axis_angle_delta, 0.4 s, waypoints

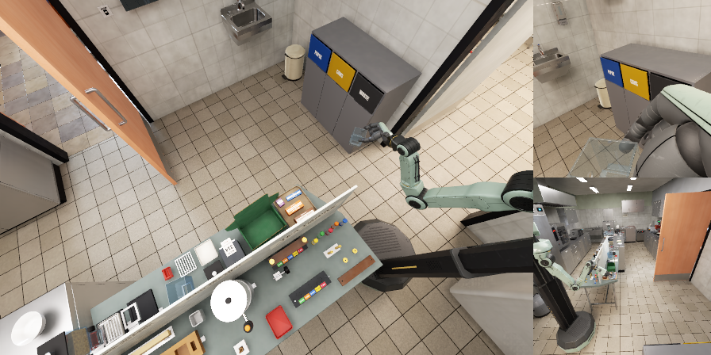R 569 328 365, 36 60 -72, 86 -50 1, 32, tips 19 21 148, 19 90 150, 8 54 76, -14 51 67. Base. Camera -71 903 1353, 42 -2 -91, -13 -99 -4

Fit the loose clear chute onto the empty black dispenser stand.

position: 0.0 0.1 0.0; rotation: 0.17 0.88 0.45 0.1; gripper: 1.7; thumb: 0.1 2.1 -0.4; index: 0.4 -2.1 -0.4; middle: 0.0 0.0 0.0; ring: 0.0 0.0 0.0
base: 10.0 0.5 6.3
